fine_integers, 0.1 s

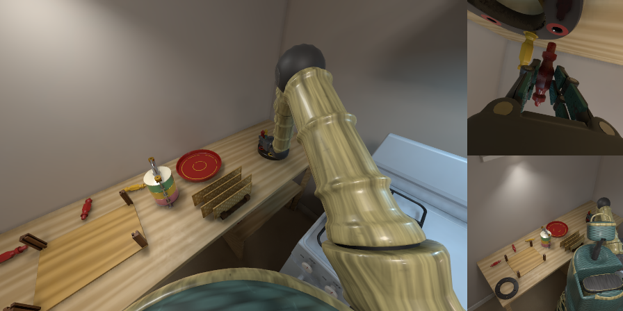R 959 -326 116, 95 9 -30, -9 100 0, 28. Base. Head -8 40. Camera 135 -12 700, 76 -11 -64, -14 -99 0
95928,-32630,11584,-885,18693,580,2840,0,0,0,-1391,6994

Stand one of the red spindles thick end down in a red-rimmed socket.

95541,-32832,10519,-605,18693,955,27,4,0,3,-1386,6995
